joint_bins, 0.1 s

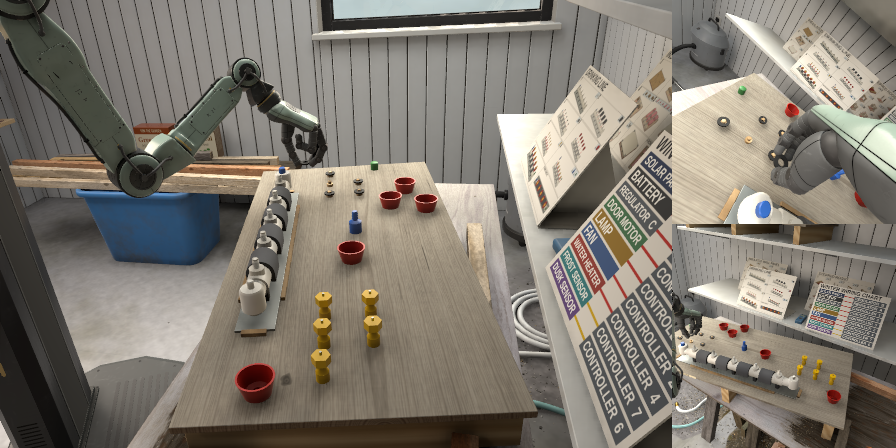R joints -25 13 111 -22 -93 32, 599 176 827, 1 1 -100, 97 -24 1, 20, tips 19 36 149, 31 74 150, 8 76 150, -14 50 71. Torso joints 566. Base. Camera 396 -1098 1264, 19 88 -44, 97 -24 -7

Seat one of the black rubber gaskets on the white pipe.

129 121 142 128 122 124 11 128 128 128 128 128 128 128 128 128 128 128 128 128 128 128 128
